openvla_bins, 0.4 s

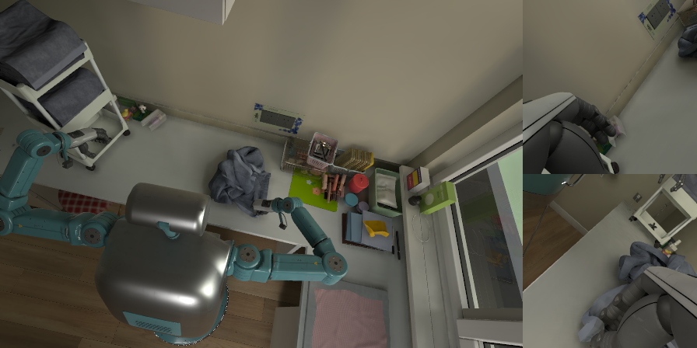R -23 179 1216, -25 41 88, -91 -40 -7, 1, tips 15 33 125, 22 49 125, 7 48 126. L -620 -102 990, -6 33 94, -53 79 -31, 54, tips 15 -12 124, 21 -81 125, 4 -82 125. Camera 1928, 15 -46 -88

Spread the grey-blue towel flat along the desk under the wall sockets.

138 102 104 127 130 147 0 128 128 128 128 128 128 128 128 128 128 128 128 128 128 128 144 128 128 128 128 128 128 128 128 128
